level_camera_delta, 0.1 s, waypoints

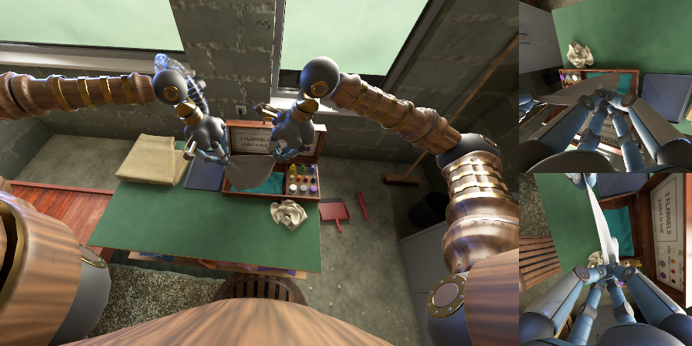R 66 533 408, -22 97 2, 86 19 48, 0, tips 0 -8 180, 10 0 181, 0 11 184, -10 2 183. L -124 575 421, 35 93 -10, -77 23 -60, 0, tips 0 11 182, 12 4 184, -1 -7 182, -11 1 182. Camera 1709, 0 85 53, 100 0 0

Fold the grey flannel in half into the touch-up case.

R507515508500503500500t500527481i461500470m500453467r544498469 L502492508504494510500t500470480i455496467m501544469r542499469
